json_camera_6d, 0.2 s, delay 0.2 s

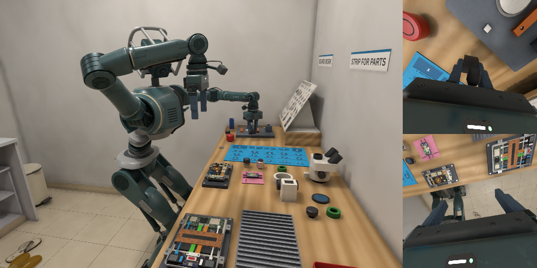R -6 -75 777, 5 96 29, -24 29 -93, 110. L 322 -24 1465, 5 96 29, 96 -12 24, 32. Base. Camera 484, -5 -96 -29
{"right": {"position": [-0.006, -0.075, 0.777], "rotation": [0.971, 0.026, -0.239, -0.236, 0.291, -0.927], "gripper": 0.110}, "left": {"position": [0.322, -0.024, 1.465], "rotation": [-0.265, -0.265, 0.927, 0.963, -0.118, 0.242], "gripper": 0.032}, "base": [0.000, 0.000, 0.000]}

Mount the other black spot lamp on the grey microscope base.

{"right": {"position": [-0.006, -0.075, 0.776], "rotation": [0.971, 0.025, -0.239, -0.236, 0.291, -0.927], "gripper": 0.110}, "left": {"position": [0.321, -0.045, 1.513], "rotation": [0.037, -0.295, 0.955, 0.999, -0.027, -0.047], "gripper": 0.000}, "base": [0.000, 0.000, 0.000]}
